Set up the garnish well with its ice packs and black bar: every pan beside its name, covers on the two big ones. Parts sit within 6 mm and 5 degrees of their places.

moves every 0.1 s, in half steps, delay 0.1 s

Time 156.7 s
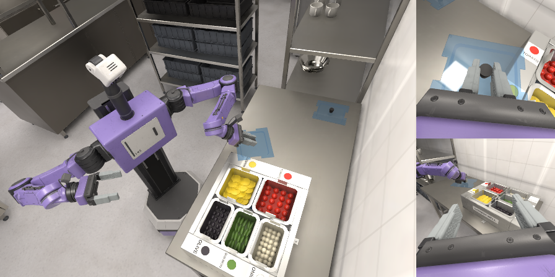C550 R394672350597516520523482404094e270699367 L519717414581558498496501400024e499696493

L438496363498542500500
L438500363500542500500
L440502369500540500500e496526408
L444506381500538500500
L452514399498532502500
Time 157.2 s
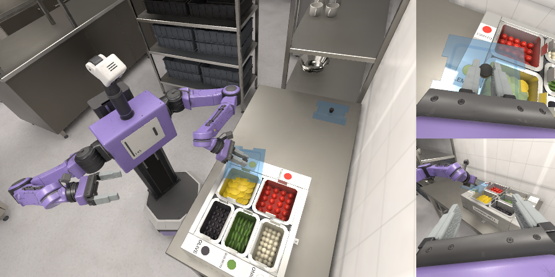C550 R394672350597516520523482404094e270698367 L506716386577559475468501405024e499699473

L463522421498526502500
L475522446498518500500
L487516470
hold
L498502498500502500500
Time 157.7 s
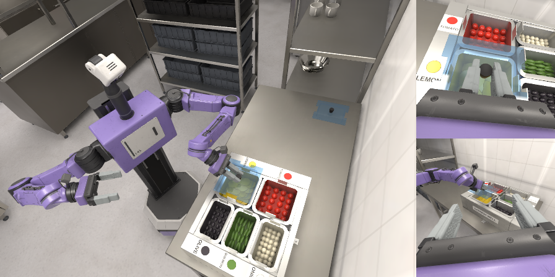C550 R394672350597516520523482404094e270698367 L500720373572559463454501411024e498704467

L500500500
hold
L502502500
L502512500
L502526500500500502500
L502534502
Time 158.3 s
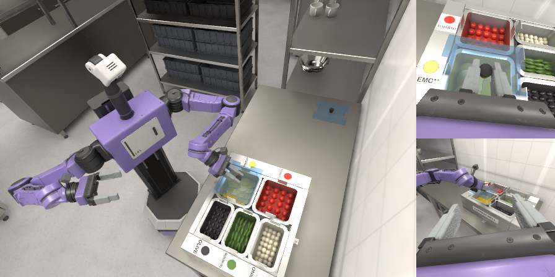C550 R394672350597516520523482404094e270698367 L500721373572559463454501411024e497705467

L500536502
L500534502
L498530500
L498528500
L500524500
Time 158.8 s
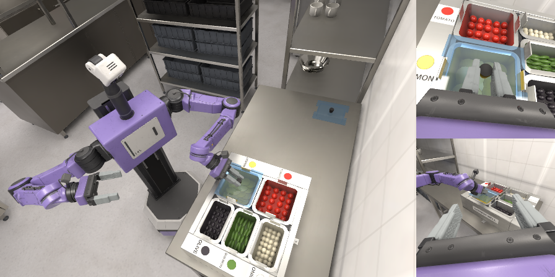C550 R394672350597516520523482404094e270698367 L500728373572559463454500411024e497708468

L500520500
L500516500
L500510500
hold
L500502502
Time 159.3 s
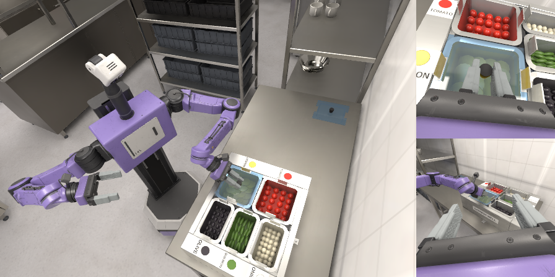C550 R394672350597516520523482404094e270698367 L500731373572559463454500411024e497709468

hold
hold
L500502500500500500524
hold
hold
hold
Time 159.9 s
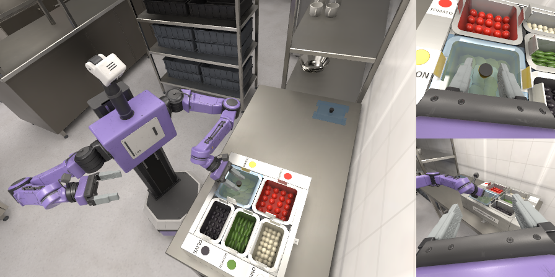C550 R394672350597516520523482404094e270698367 L500732373572559463454500411048e497709468

L500496500
L500474500
L500450500
L500430500e504470492
L500422500e502468488
L500428500
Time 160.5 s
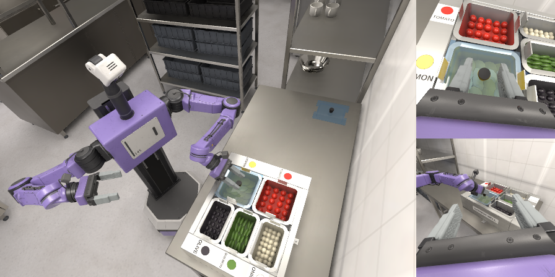C550 R394672350597516520523482404094e270699367 L500724373572559463454500411048e497705467

L500438500
L500460500
hold
hold
hold
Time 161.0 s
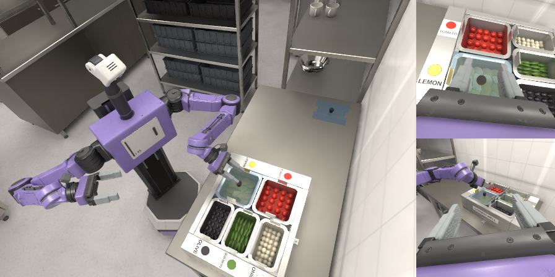C550 R394672350597516520523482404094e270699367 L500714373572559463454500411048e498701466

hold
B501500500
B507500503
B519500509
B533500515
B545501521
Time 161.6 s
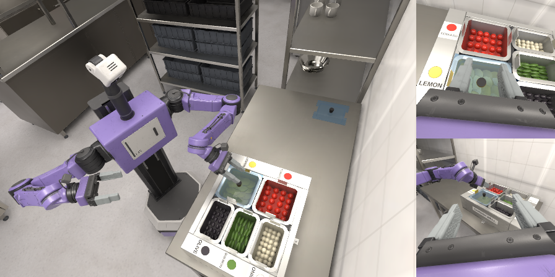C550 R396672349597516521524481405094e273699364 L502713372572559463455500411048e500701465

L508506496 B554501525
R506502498 B561502528
B563502528
B562502528
B558501524
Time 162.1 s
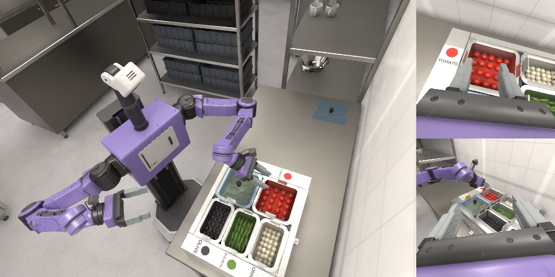C550 R431672329594516531533482408094e309699329 L533714363575559471464500407048e523701455

B552501522
B541501518
L496498502 B529501513
B515500506
hold
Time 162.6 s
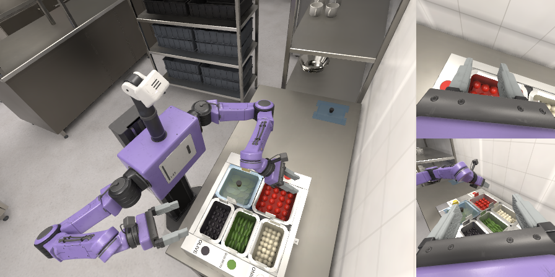C550 R456672317591516537540482410094e330699311 L556715358577560477470500404048e536701450

hold
R494498502
hold
hold
hold
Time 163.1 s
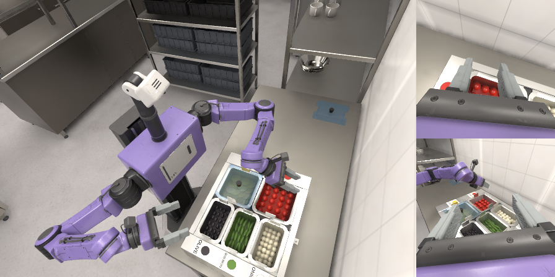C550 R455672317592516537540482410094e330699312 L555714359577559476470500404048e536701450

hold
hold
hold
L504502504
L516506526500498500500
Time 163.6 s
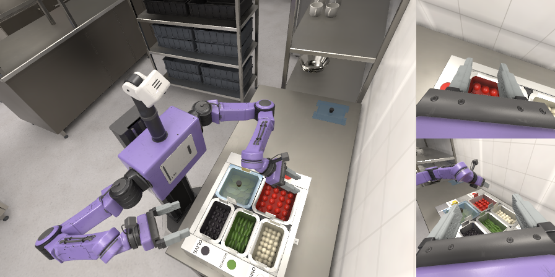C550 R455672317592516537540482410094e330699312 L555714359577559476470500404048e536701450

L533512553500496500500
L551520583500494500500
L564526605500492500500
L572528617500492498500
L574528621500490498500
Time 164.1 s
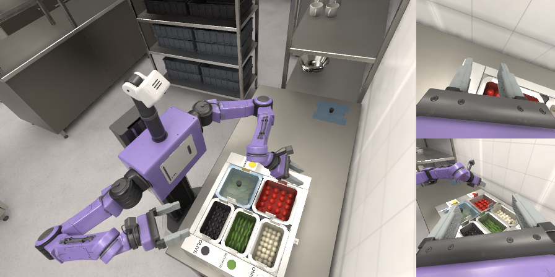C550 R455672317592516537540482410094e330699312 L563718372578559479474500404048e534704467

L574528623500490498500e460510621
L574530623500490498500e452504619
L576530623500492498500
L576528623500492498500
L574528623500490500500
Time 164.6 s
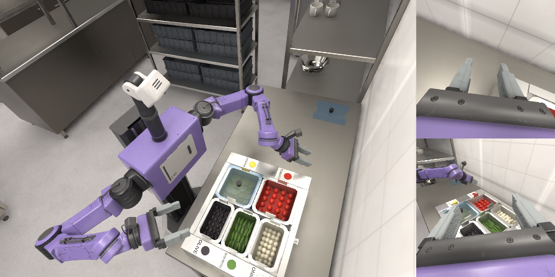C550 R455672317592516537540481410094e330698312 L579724397580558484480500402048e524704491

L574528623500490500500
L574528623500490500500
L574528623500492498500
L574530623500492498500
L574530623500492498500
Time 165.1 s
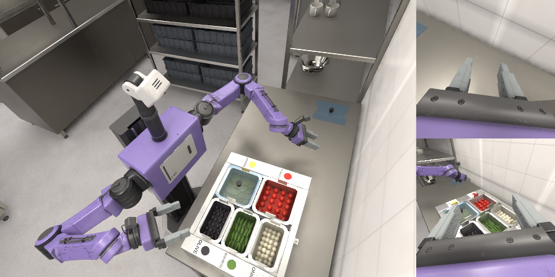C550 R455672317592516537540482410094e330698312 L594730422581558489486500401048e513696505

L574528623500490500500
L574528623500490500500
L574528623500490498500
L574528623500492498500
L574528623500492498500
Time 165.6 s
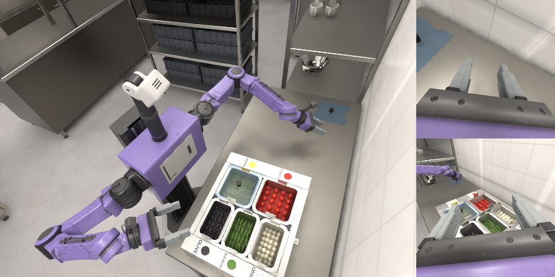C550 R455672317592516537540482410094e330698312 L610736447582557494492500400048e506693511

L574528623500492498500
L574530623500490498500
L574530623500490498500
L574528621500490498500
L572528619500492498500
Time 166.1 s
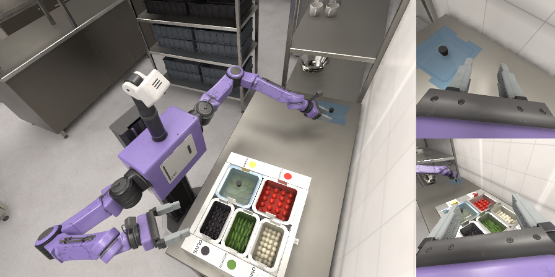C550 R455672317592516537540482410094e329698312 L625742473583556499499500400048e507694510

L566528609500492498500
L560528597500492498500
L549530579500494500500
L537530559500494500500
L523522536
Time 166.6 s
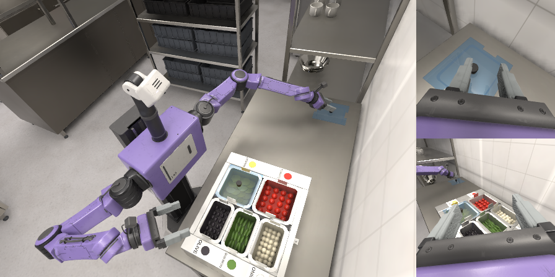C550 R455672317592516537540481410094e330698312 L638748493583556503504500400048e512698506

L510512518
hold
hold
hold
L508514498
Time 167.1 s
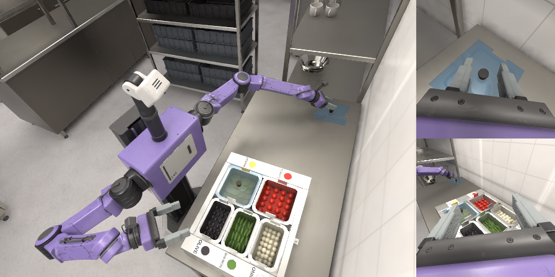C550 R455672317592516537540482410094e330698312 L640750497583556504505500400048e513699505

L514528498500502500500
L516538498
L514540498
L508536500
L502532500
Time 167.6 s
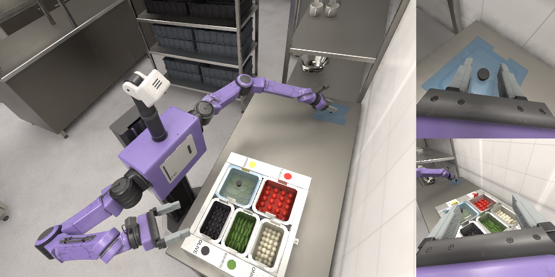C550 R455672317592516537540482410094e330698312 L642757496583556503504500400048e517701501

L500526500
L500522500
L500514500
hold
hold
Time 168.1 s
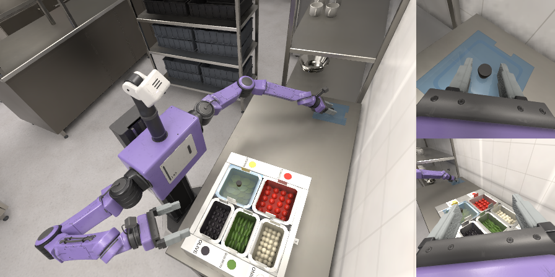C550 R455672317592516537540482410094e330698312 L642761496583556503504500400048e517703500

hold
L500500500500500500460
L500500500500500500460
L500500500500500500460
L500500500500500500476
L498494500
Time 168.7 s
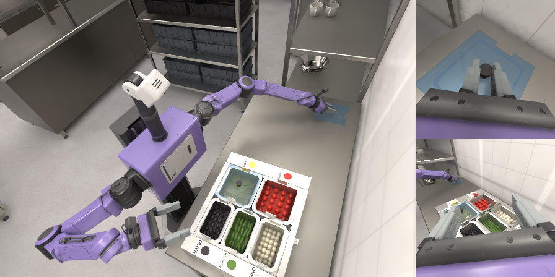C550 R455672317592516537540481410094e330698312 L642761496583556503504500400024e518703500

L498470498
L492440490500502500500
L477418466500510500500
L457414439500518500500
L438426413500528500500
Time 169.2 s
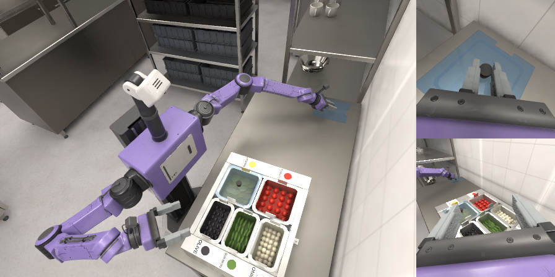C550 R455672317592516537540482410094e330698312 L639750492583556500500500400024e513699505

L426442393500534500500
L420454383500536500500
L416462379500538500500
L414464377500538500500e460474525
L414464377500538500500
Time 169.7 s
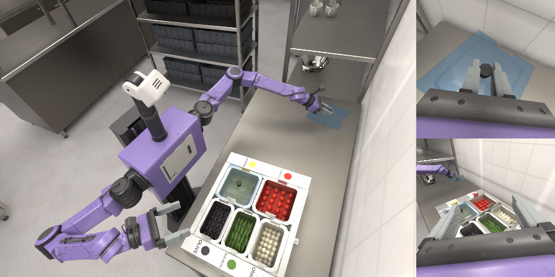C550 R455672317592516537540482410094e330698312 L624740470581556481476500403024e504693513

L414464377500538500500
L414464377498538500500
L412464380498538500500
L412464380498538500500
L412464380500538500500e494490502
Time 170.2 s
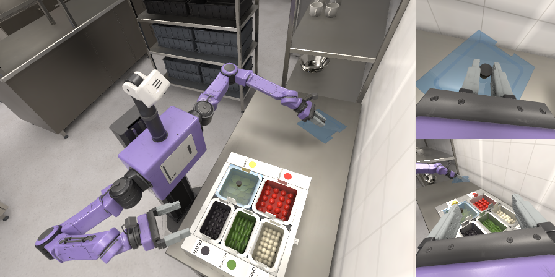C550 R455672317592516537540482410094e330698312 L606733446573555460452500412024e498690516

L412464380500538500500
L412466380500538502500
L412464380500538500500
L410464382500538500500
L410462382500538500500
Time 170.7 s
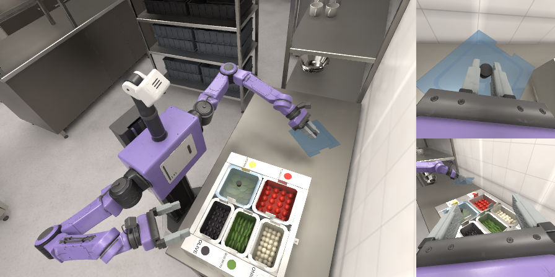C550 R455672317592516537540482410094e329698312 L589726421560556443431501427024e500690515

L410462382500538500500
L410464384500538502500
L412466384498538500500
L410468384498538500500
L408476384498538500500
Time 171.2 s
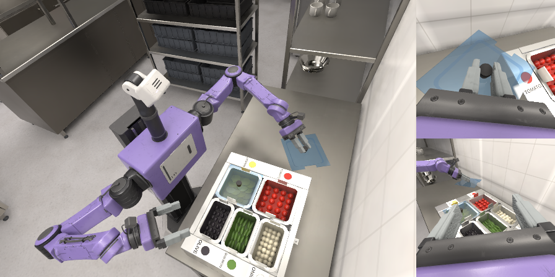C550 R455672317592516537540481410094e329698312 L570719397543556429414500448024e507693510

L408482384500538500500
L408492384500538500500e563524439
L408496384500538500500
L408498384500538500500e563532421
L410498388500536500500e561534415
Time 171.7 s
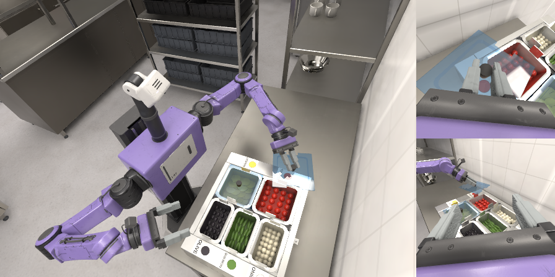C550 R455672317592516537540482410094e330699312 L552716373523556420404500473024e520698498

L416502395500534500500
L424508409498530500500
L439516427498524500500
L453522445498520500500
L471518466
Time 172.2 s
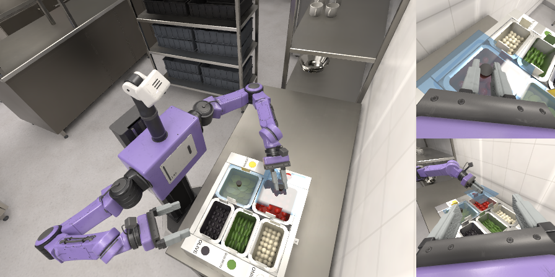C550 R455672317592516537540482410094e330698312 L537719355506556417400500493024e529703483

hold
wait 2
L500500500
hold
L500506500
L498520502500502502500
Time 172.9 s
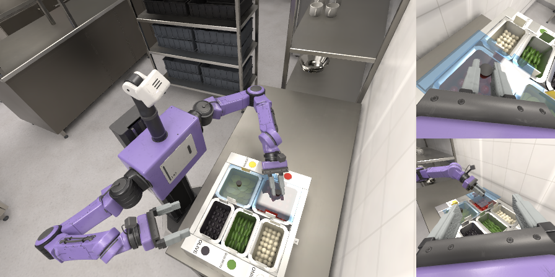C550 R455672317592516537540482410094e330698312 L535720353504556417400500496024e530704481

L498530504
L498536504
L500534502
L500532500
L500530500
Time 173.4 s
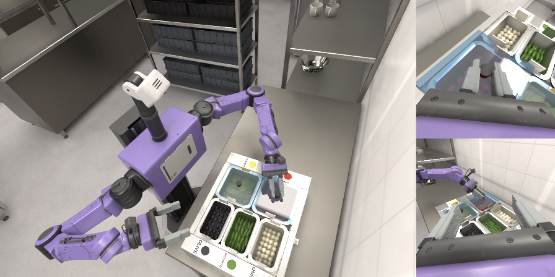C550 R455672317592516537540482410094e330698312 L535726353502556417400499497024e529706482

L500526500
L500522502
L500518502
L500514500
hold
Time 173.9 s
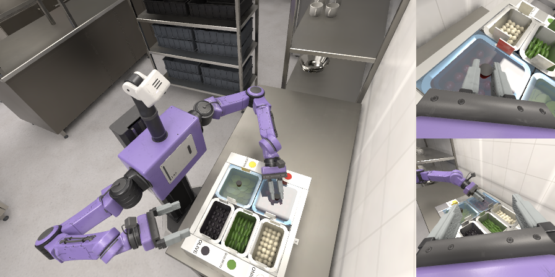C550 R455672317592516537540482410094e330698312 L535731353503556417400499497024e529707482

hold
hold
L498504500500500500540
L498504500500500500540
L500502500500500500540
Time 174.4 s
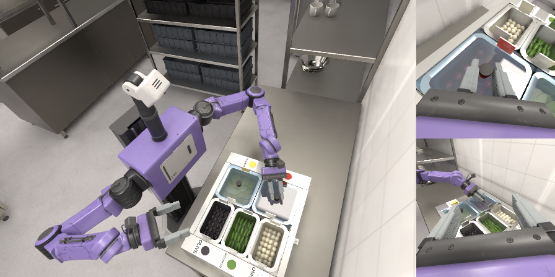C550 R455672317592516537540482410094e330698312 L535732353503556417400500497059e529707482

L500498500500500500526
hold
hold
L500496500
L502472502
L504444508
